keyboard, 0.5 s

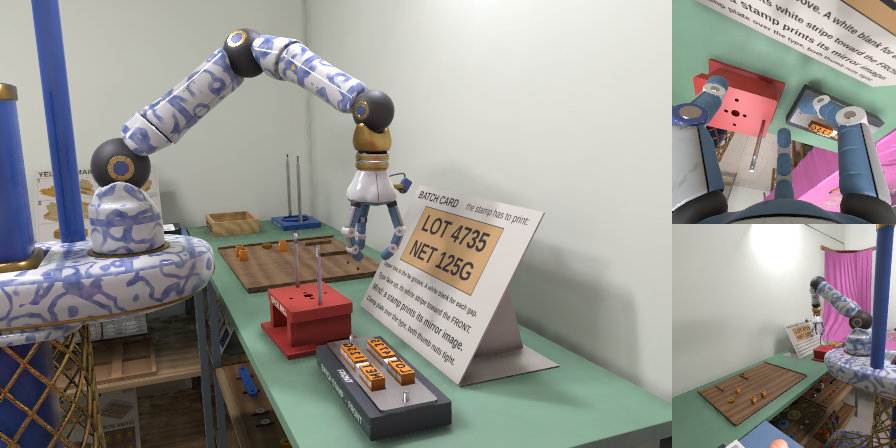R 55 244 1019, -4 100 -2, 20 -1 -98, 72, tips 0 -75 148, 24 14 146, -25 15 146. Base. Camera 422, -1 18 98, 100 3 0

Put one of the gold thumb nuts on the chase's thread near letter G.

> d1 r2 w4 q2 x18 thumb 0 17 -2 index 7 3 3 middle -6 3 3
